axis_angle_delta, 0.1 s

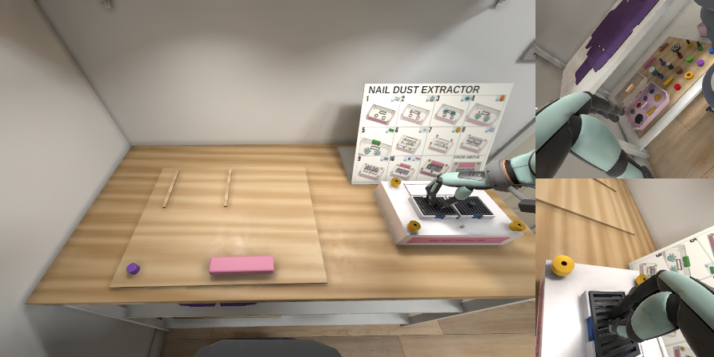R 460 -426 893, -10 0 -99, 72 69 -8, 3, tips 13 31 105, 18 46 106, 3 48 106. L 70 331 469, 0 0 -100, -100 0 0, 81, tips 13 10 103, 18 -89 104, 3 -89 105. Base. Head 0 38. Camera 173 -1 1312, 66 0 -75, 0 -100 0

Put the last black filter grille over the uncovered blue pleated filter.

right position: 0.2 -0.1 -0.1; rotation: 0.92 -0.39 0.00 1.1; gripper: 0.0; thumb: 0.2 0.8 -0.2; index: -0.1 -0.6 -0.2; middle: 0.0 -0.3 -0.1
left position: 0.0 0.0 0.0
base: 0.0 0.0 0.0
